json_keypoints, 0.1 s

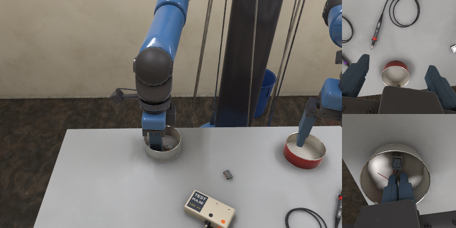R 458 -147 16, 0 0 -100, 96 27 0, 6. L 478 205 157, 0 0 -100, 0 -100 0, 94. Base. Camera 922 46 555, -71 -24 -66, -32 95 0
{"right": {"points": [458.7, -146.5, 135.8, 445.9, -150.5, 15.9, 470.9, -143.4, 15.8]}, "left": {"points": [477.6, 205.2, 277.3, 477.6, 148.3, 157.2, 477.9, 262.3, 157.4]}, "base": [0.0, 0.0, 0.000]}

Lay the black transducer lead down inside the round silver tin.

{"right": {"points": [458.5, -146.6, 150.1, 444.7, -150.9, 30.1, 471.7, -143.2, 30.0]}, "left": {"points": [477.5, 205.2, 277.4, 477.5, 148.3, 157.3, 477.8, 262.3, 157.4]}, "base": [0.2, 0.0, 0.000]}
